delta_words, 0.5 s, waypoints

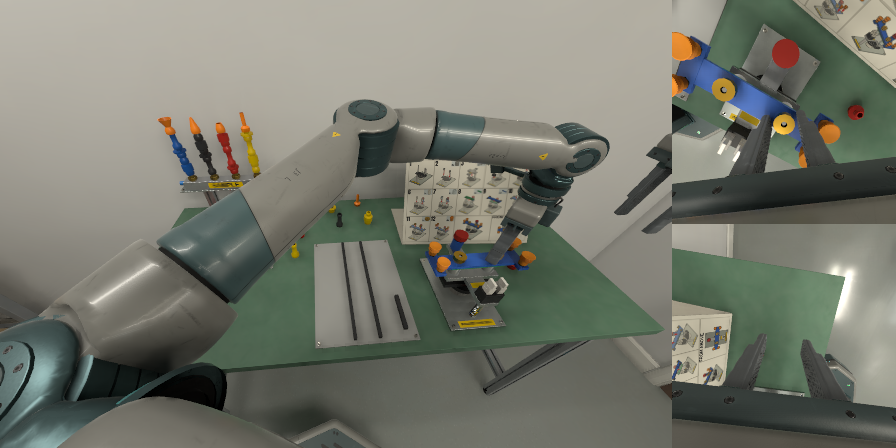R 667 338 388, 0 100 0, 8 0 -100, 50. L 383 427 365, 0 100 0, 72 0 70, 37. Base. Head 26 42. Camera 579, 0 67 74, 100 0 0

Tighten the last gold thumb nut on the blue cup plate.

R right 0 L near 1 ccw 25 close 15 B500500500
